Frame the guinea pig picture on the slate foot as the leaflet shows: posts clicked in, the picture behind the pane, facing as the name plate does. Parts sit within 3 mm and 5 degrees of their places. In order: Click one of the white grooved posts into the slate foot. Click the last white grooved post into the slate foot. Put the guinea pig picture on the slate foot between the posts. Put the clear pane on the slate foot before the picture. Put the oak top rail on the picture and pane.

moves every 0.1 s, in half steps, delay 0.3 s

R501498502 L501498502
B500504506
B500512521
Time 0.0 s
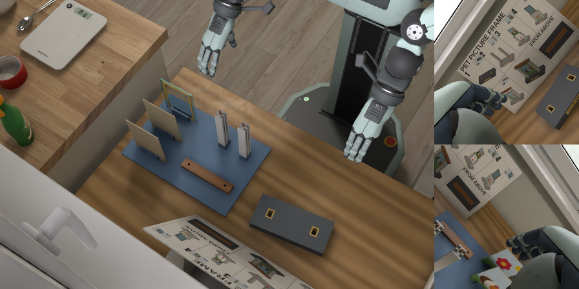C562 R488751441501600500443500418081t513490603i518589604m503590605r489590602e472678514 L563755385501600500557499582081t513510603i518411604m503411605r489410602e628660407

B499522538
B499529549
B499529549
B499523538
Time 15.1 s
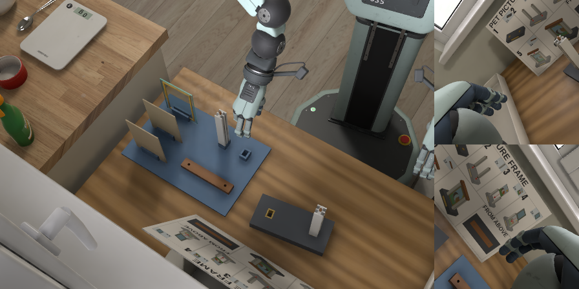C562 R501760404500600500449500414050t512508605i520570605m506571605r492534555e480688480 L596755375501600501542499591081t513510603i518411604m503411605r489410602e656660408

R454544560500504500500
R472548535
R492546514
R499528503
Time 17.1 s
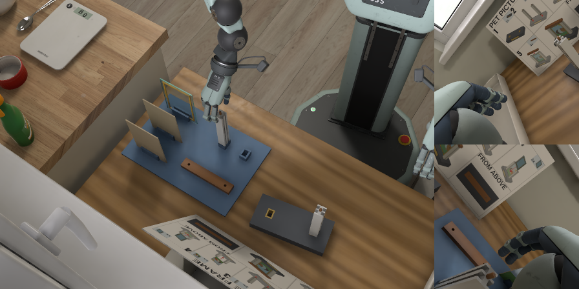C562 R485784423501600500445501416042t512511605i520566605m506567605r492534555e473705500 L596755375501600501541499591081t513510603i518411604m503411605r489410602e656660408

R503546501t500505499i500497499m500498499e497524488
R503534501t500501500i500499500m500499500e498518489
R503516501t500503500i500498500e501506495
Rt501508499i499496500m500496500r500500499
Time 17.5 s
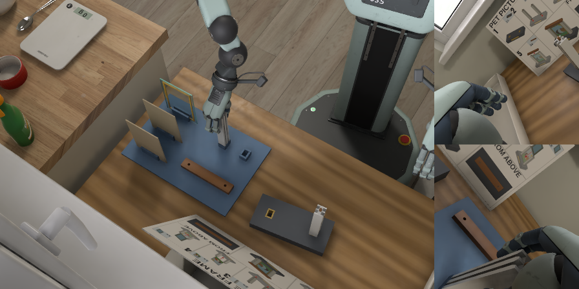C562 R485798423501600501445501417036t513515605i520563605m506563605r492534555e472711497 L595755375501600501541499591081t513510603i518411604m503411605r489410602e656660408

R501498502t500501500i499500500m500499500r500500501
Rt500498500i500501500r500500501
Rm500502500
hold
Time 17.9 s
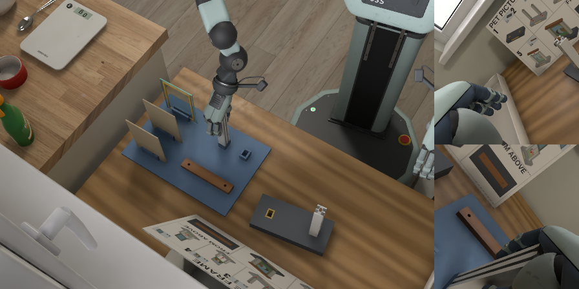C562 R485800423501600500445501417028t513520604i520560605m505561605r492534555e472712496 L595755375501600501541499591081t513510603i518411604m503411605r489410602e656660408

Rt500502500i500499500m500498500
Rt500505500i500495500m500496500
Rt500505500m500496500
Rt500505500i500495500m500496500
Rt500504500i500495500m500496500
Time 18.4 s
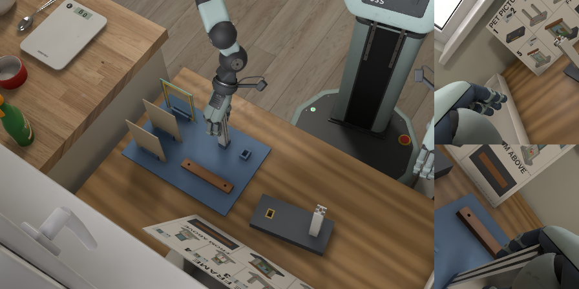C562 R485800423501600500445501417031t513518604i520561605m505561605r492534556e472712496 L595755375501600501541499591081t513510603i518411604m503411605r489410602e656660408

Rt500499500i500495500m500496500
Ri500501500m500495500
Ri500501500m500495500
Rt500503500i500498500m499500500
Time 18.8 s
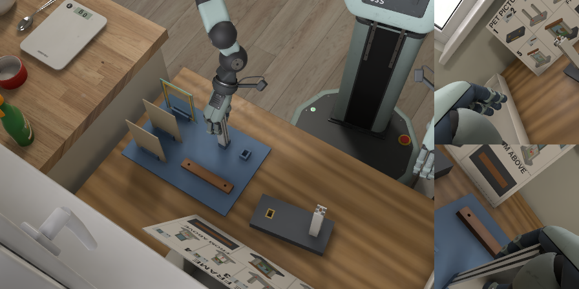C562 R485800423501600500445501417022t513521605i520556606m505556605r492534556e472712496 L595755375501600501541499591081t513510603i518411604m503411605r489410602e656660408

Rt501510498i499494499m500498499r500500499
Rt501516496i499491498m500495497r500500497
Rt501518495i499491497m500492497
R503496501i499491497
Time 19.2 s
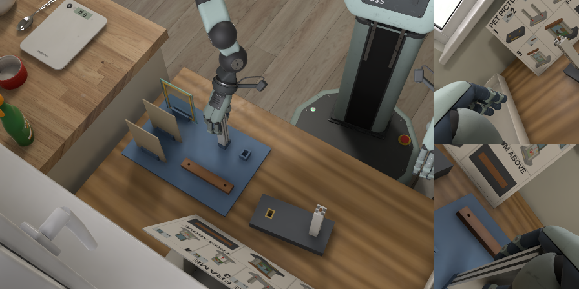C562 R485800423501600500445501417022t513520605i520555606m505554606r492534556e472712496 L595755375501600501541499591081t513510603i518411604m503411605r489410602e656660408

R504478500t502518495i499490497m499492497r500500498
R508458493r500500498
R520456467500498500500r500500498
R535464440500496500500
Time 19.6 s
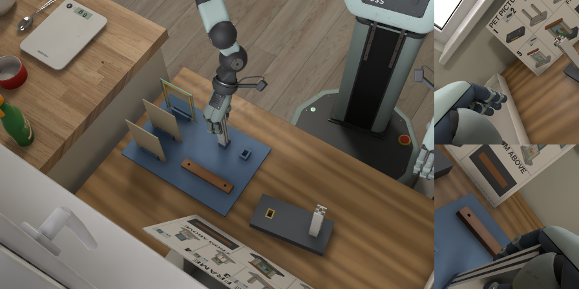C562 R485800423501600500445501417019t512522604i520553605m506554605r492534553e472711497 L595755375501600501541499591081t513510603i518411604m503411605r489410602e656660408

R545474423501494502500i498491497r500500498
R548480416499494503500
R550484415498494501500
R549484418500494500500r500501498e536494411
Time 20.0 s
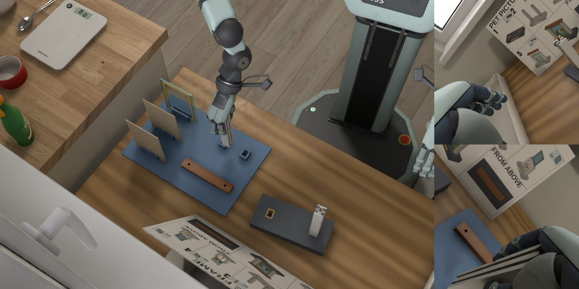C562 R490791414501600500447501415019t512522604i521553605m505554605r492534551e474705482 L595754375501600500541499591081t513510603i518411604m503411605r489410602e656660408

R550482420500492500500
R548484421498492501500
R547484419498494501500
R548484416500494500500r500501499
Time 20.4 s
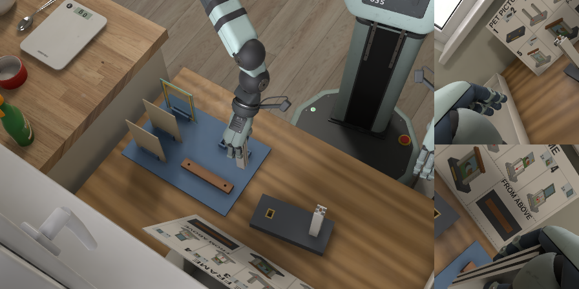C562 R500788395501600501451501413019t512522604i520553605m505553605r492535549e482702463 L596755375501600501541499591081t513510603i518411604m503411605r489410602e656660408

R546492420500494500500
R541504432498494501500
R525522460
R508534486
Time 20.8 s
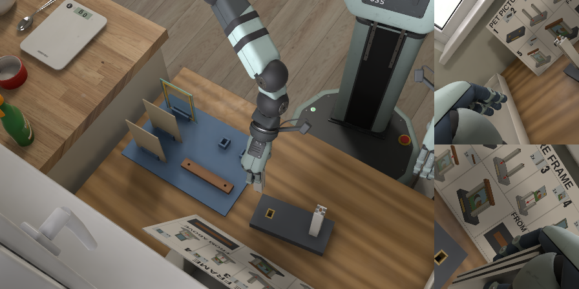C562 R511786376500600501456501410019t512522604i520553605m505553605r492535547e494701447 L596755375501600501541499591081t513510603i518411604m503411605r489410602e656660408

R498526501
hold
hold
hold
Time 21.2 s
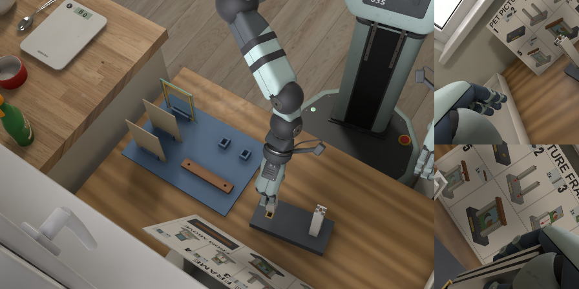C562 R516791368500600500458500409019t512522604i520553605m505553605r492536547e499706442 L596755375501600501541499591081t513510603i518411604m503411605r489410602e656660408

hold
R501498502
R501504502
R501514502501500502500
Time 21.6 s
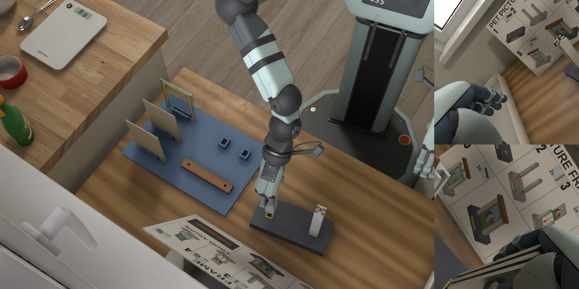C562 R515792368500600500458500409019t512522604i520553605m505553605r492536547e498706442 L596755375501600501542499591081t513510603i518411604m503411605r489410602e656660408

R499518503
R501516502e501518497
R501514502498500501500
R499512503
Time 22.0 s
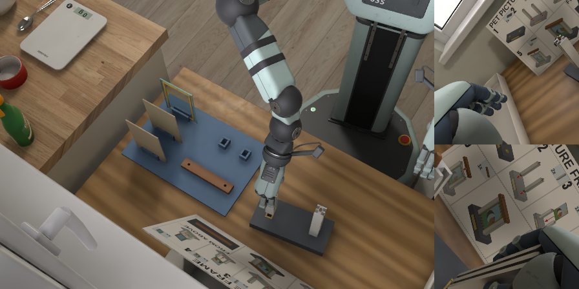C562 R515794368499600500458500409019t512522604i520553605m505553605r492536547e499707441 L596755375501600501541499591081t513510603i518411604m503411605r489410602e656660408

R499510503
hold
hold
hold
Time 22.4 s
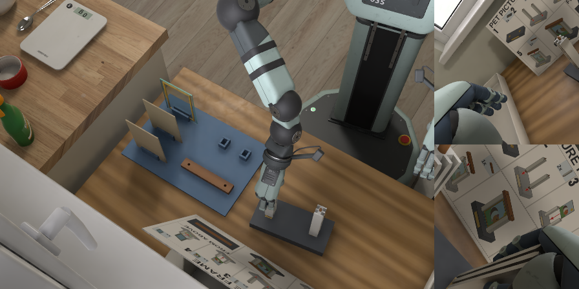C562 R515797368499600500458499409019t512522604i520553605m505553605r492536547e499710441 L596755375501600501541499591081t513510603i518411604m503411605r489410602e656660408

hold
hold
R500498504
hold
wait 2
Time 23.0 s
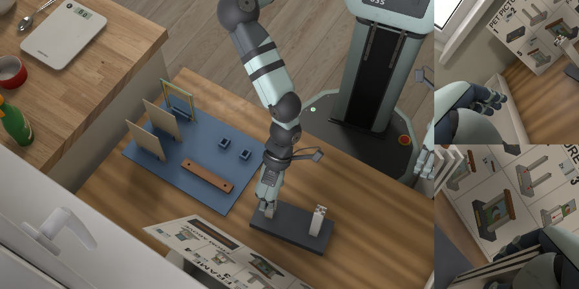C562 R515798368499600500458499409019t512522604i520553605m505553605r492536547e499710441 L596755375501600501541499591081t513510603i518411604m503411605r489410602e656660408

R499508503
R501518502
R501522502
R501522502
R500530504
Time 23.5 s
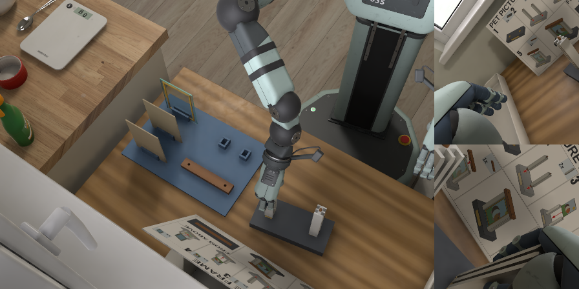C562 R515799368499600500458499409019t512522604i520553605m505553605r492536547e499711441 L596755375501600501541499591081t513510603i518411604m503411605r489410602e656660408

R499536505
R499534505
R500534507
hold
